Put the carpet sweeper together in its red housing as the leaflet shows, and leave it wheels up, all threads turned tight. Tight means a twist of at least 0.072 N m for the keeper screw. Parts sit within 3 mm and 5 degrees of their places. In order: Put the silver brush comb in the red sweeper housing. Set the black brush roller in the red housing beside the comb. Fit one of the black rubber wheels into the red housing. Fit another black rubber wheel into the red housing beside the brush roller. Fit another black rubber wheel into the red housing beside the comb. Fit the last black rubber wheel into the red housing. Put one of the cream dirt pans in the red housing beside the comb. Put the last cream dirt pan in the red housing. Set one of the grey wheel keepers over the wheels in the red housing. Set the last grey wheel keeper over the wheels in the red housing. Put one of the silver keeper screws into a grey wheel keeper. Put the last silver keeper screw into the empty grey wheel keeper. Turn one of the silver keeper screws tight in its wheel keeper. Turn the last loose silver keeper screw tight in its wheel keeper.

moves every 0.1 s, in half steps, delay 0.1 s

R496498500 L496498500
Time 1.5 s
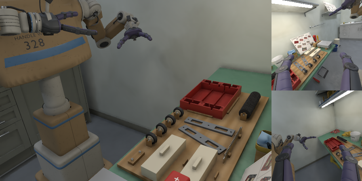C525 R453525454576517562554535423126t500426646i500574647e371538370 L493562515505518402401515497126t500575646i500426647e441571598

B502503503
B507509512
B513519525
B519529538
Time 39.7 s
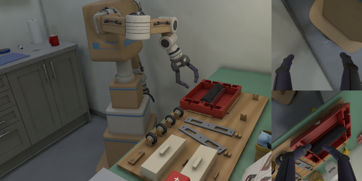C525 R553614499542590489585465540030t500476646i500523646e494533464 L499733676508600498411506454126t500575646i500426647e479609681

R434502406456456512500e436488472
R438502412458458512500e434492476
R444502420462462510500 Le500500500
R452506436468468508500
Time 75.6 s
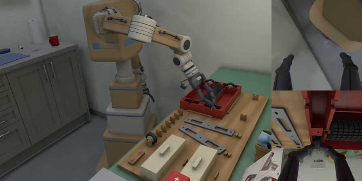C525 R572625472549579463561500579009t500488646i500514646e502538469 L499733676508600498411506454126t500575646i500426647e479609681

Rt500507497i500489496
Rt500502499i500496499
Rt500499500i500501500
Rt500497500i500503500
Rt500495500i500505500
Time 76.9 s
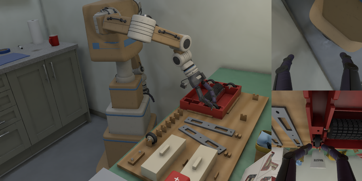C525 R571620472549579463561500580027t500478646i500521647e501536468 L499733676508600498411506454126t500575646i500426647e479609681

R458450476500500502500
R428466456502500502500i500501500e424482458
R406486444502500504500e398492455
R392496435504500504500
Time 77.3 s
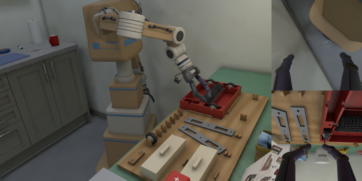C525 R556614462548580464560500580030t500476646i500523647e486533460 L499733676508600498411506454126t500575646i500426647e479609681

R388498435504500506500
R390498435
R394498435502500504500
R392498435502500506500
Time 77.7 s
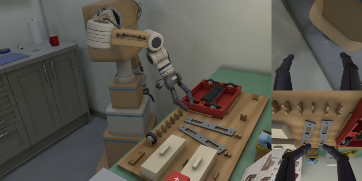C525 R537615450546582466560500580030t500476646i500523647e457538455 L499733676508600498411506454126t500575646i500426647e479609681

R392496437504500506500
R392496437
R392498437502500504500e390538539
R402498442502500504500e414534540
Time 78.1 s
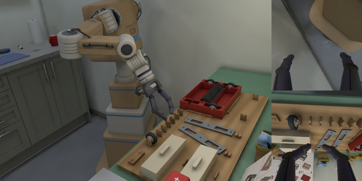C525 R514615436543584468560500580030t500476646i500523647e431546461 L499733676508600498411506454126t500575646i500426647e479609681

R418500452502500504500
R446512468
R472524486500502502500
R490518496
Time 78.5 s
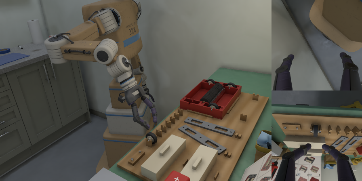C525 R502617429542586469560499580030t500476646i500523647e422549466 L499733676508600498411506454126t500575646i500426647e479609681

hold
R500498502
hold
hold
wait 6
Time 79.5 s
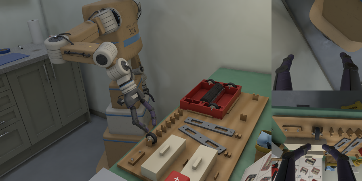C525 R502618429541586469561500580030t500476646i500523647e422549466 L499733676508600498411506454126t500575646i500426647e479609681

R502496504
hold
hold
hold
R500510502
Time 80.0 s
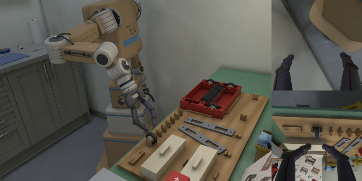C525 R502618429541586469561500580030t500476646i500523647e422549466 L499733676508600498411506454126t500575646i500426647e479609681

R500524502
R500528502
R500526502
R500524502e502508500
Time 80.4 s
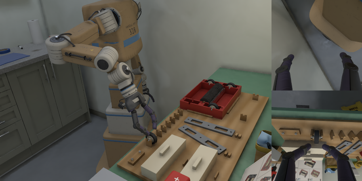C525 R503624429541586469561500580030t500476646i500523647e423549465 L499733676508600498411506454126t500575646i500426647e479609681

R498518502e502512502
R498510502e498506502
hold
hold
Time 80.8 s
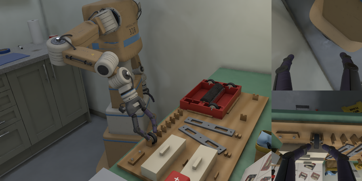C525 R502627429541586469561500580030t500476646i500523647e423550466 L499733676508600498411506454126t500575646i500426647e479609681

Rt500505500i500494500
hold
Rt500505500i500494500
R500496502t500505500i500494500
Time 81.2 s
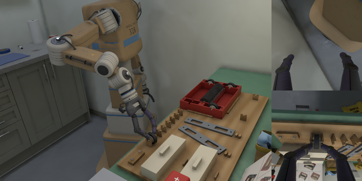C525 R502627429541586469561500580019t500482646i500517647e423550466 L499733676508600498411506454126t500575646i500426647e479609681

Rt500505500i500494500
Rt500505500i500494500
Rt500505500
Rt500508496i500487494
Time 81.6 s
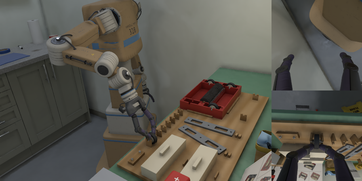C525 R502627429541586469561500580011t500485647i500513648e423550466 L499733676508600498411506454126t500575646i500426647e479609681

Rt500515492i500478488
Rt500516492i500476487
Ri500477489
Rt500518491i500474486
Rt500519491i500472485
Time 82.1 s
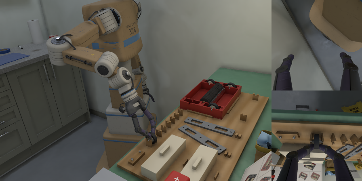C525 R502627429541586469561500580008t500486645i500511646e423550466 L499733676508600498411506454126t500575646i500426647e479609681

hold
Rt500520491i500471484
R500494502t500520490
R500476502
R500456504
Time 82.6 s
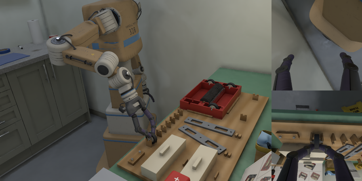C525 R503626429541585469560500580008t500487645i500511646e423550466 L499733676508600498411506454126t500575646i500426647e479609681

R506440510
R516434520
R536450544
R556470568e548488474
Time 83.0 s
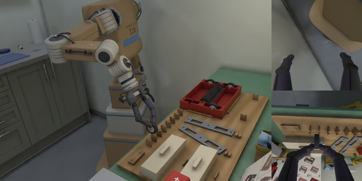C525 R506615433542585469561500580008t500487645i500511646e424547465 L499733676508600498411506454126t500575646i500426647e479609681

R574486586498498500500
R582492594
R584498598
R582498598500500498500
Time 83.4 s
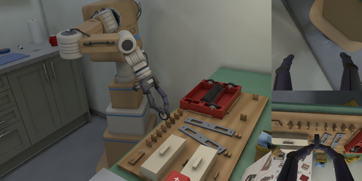C525 R524613454542585468560501580008t500487645i500511646e443541457 L499733676508600498411506454126t500575646i500426647e479609681

R582498598
R581496600
R580496598e674460525
R580496598500502498500e668464547
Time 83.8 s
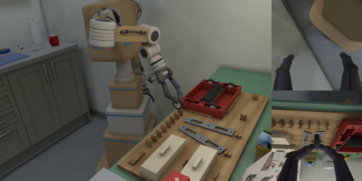C525 R538613471542585468560501580008t500487645i500511646e476533457 L499733676508600498411506454126t500575646i500426647e479609681

R572496588e646462561
R562498578500500498500e618464565
R542504552
R522514532
